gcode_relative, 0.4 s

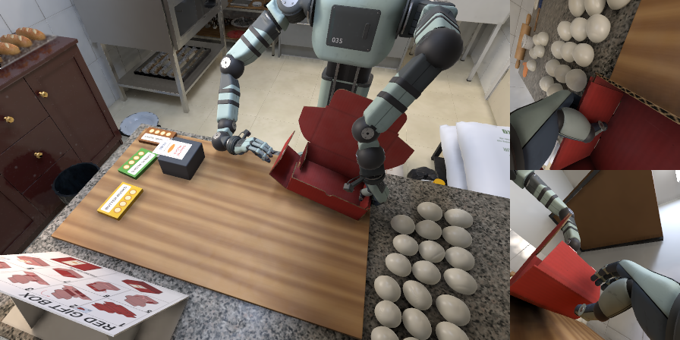R 496 -129 862, 11 94 -33, 28 29 91, 47, tips 12 9 105, 17 69 105, 3 70 105, -11 70 102. L 491 187 784, -22 -32 -92, -10 -93 34, 3, tips 13 -31 103, 17 -47 105, 5 -47 104, -10 -45 102. Base. Camera 1096 100 1514, -60 -28 -75, -40 92 -2

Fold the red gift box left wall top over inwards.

T1 G91 G1 X-1.0 Y17.9 Z0.3 A1.7 B-0.1 C2.5 S47.5
T2 G91 G1 X0.0 Y-0.4 Z0.1 A0.0 B0.0 C0.0 S0.0
